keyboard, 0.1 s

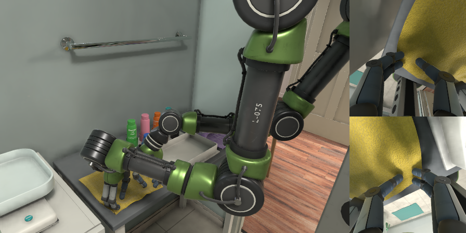R -57 561 677, 3 100 1, 95 -3 32, 18, tips 0 -19 146, 12 17 147, -12 16 147. L -149 562 588, -2 100 -3, 36 3 93, 25, tips 0 25 145, 12 -16 147, -12 -17 147. Base. Camera 581, 2 41 91, 100 -5 0

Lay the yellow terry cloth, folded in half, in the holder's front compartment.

R> a1 f1 s1 x4 index 0 -1 0 middle 0 -1 0 L> d1 w1 x4
